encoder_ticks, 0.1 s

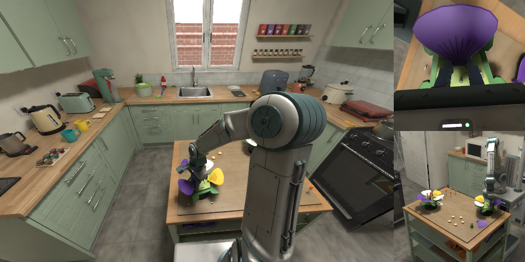R joints 19 18 41 130 -10 38 -95, 394 129 106, -6 8 -99, 83 55 0, 27. Torso joints 580. Base. Camera 11 145 707, 81 -5 -59, -6 -100 0
2262,2253,2515,3529,1937,2480,970,27,580,0,0,2048

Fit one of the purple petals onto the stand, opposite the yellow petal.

2259,2253,2514,3529,1935,2481,973,34,580,0,0,2048
